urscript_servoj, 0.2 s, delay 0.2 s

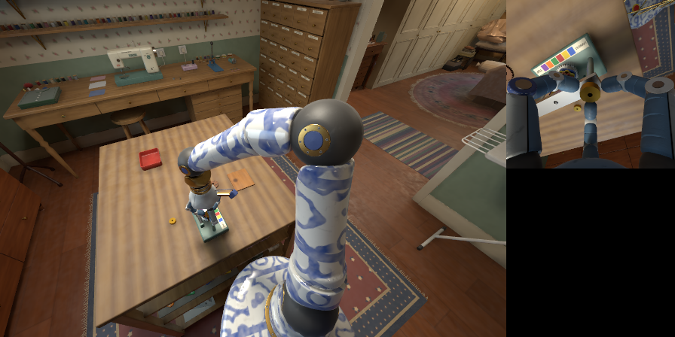R joints 25 22 62 119 -25 53 -83, 391 175 138, 0 0 -100, -70 72 0, 31, tips 0 -24 133, 20 12 132, -20 12 132. Torso joints 510. Base. Camera 17 128 719, 67 -19 -72, -28 -96 0
servoj([0.4323, 0.3888, 1.0823, 2.0766, -0.4352, 0.9229, -1.4527])
rq_move(199)
set_thumb([0.000, -0.024, 0.133])
set_index([0.020, 0.012, 0.132])
set_middle([-0.020, 0.012, 0.132])
set_torso([0.510])
set_base([0.000, 0.000, 0.0000])

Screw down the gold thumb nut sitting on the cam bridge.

servoj([0.5555, 0.5283, 1.2871, 2.0736, -0.6152, 1.0012, -2.2156])
rq_move(216)
set_thumb([0.000, -0.018, 0.133])
set_index([0.016, 0.010, 0.132])
set_middle([-0.016, 0.010, 0.132])
set_base([0.000, 0.000, 0.0001])
